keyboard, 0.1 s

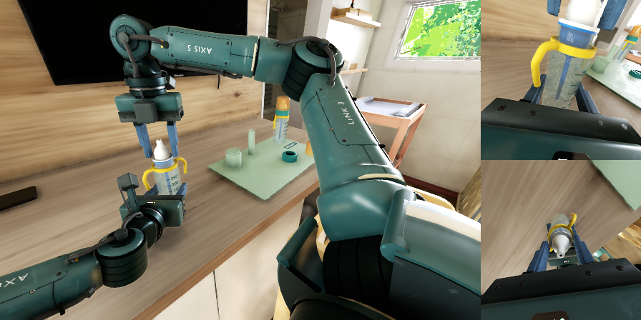R -174 183 377, 0 100 0, 100 0 9, 46. L -174 288 380, -2 16 99, 100 1 2, 55. Base. Head -49 29. Camera 336, 0 48 88, 100 0 0

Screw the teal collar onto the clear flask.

R> r4 L> x13
